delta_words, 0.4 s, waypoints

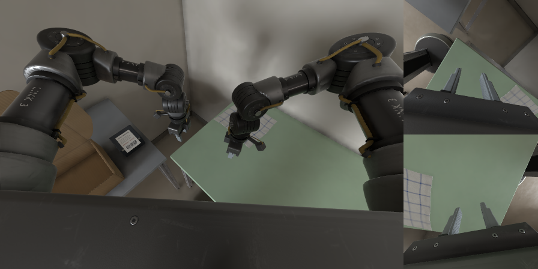R 133 562 267, 0 100 0, -35 0 -94, 44. L -91 560 350, 0 100 0, 34 0 94, 44. Base. Head 3 58. Camera 1513, 0 85 53, 100 0 0

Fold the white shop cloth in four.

R right 1 up 1 tipaway 0 L right 1 up 1 near 1 tipaway 0 B569492364 E499500
